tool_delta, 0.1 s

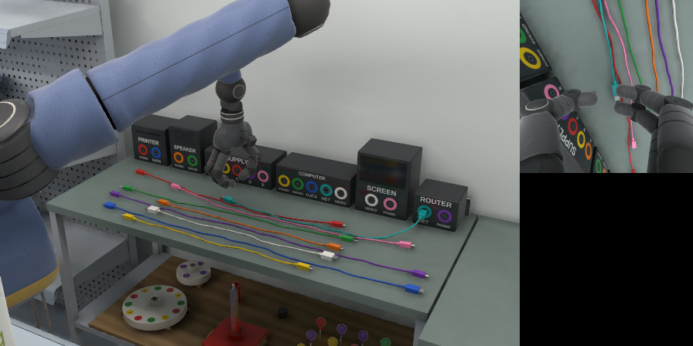R -78 766 1584, 2 100 1, -79 2 -61, 26, tips 0 -25 158, 15 24 160, -15 23 160. Base. Camera 824, -1 42 91, 100 2 0

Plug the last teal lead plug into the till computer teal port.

R487503519499500488501t500500500i500500500m500501500
